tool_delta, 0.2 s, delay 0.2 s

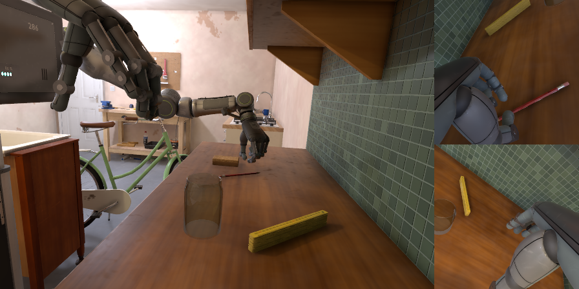R -155 26 358, 0 100 0, 99 0 -13, 114, tips 18 -13 147, 25 124 148, 5 125 149, -15 125 145, -33 123 122. L 128 263 940, -9 100 -4, -40 0 92, 9, tips 21 -37 128, 21 -75 130, 7 -52 89, -12 -48 79, -25 -46 71. Camera 310, 1 21 98, 100 -5 0

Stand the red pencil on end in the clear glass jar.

R500499500500500500500 L474493533500489501501t500500499i500500500m500500500r500500500l500500500
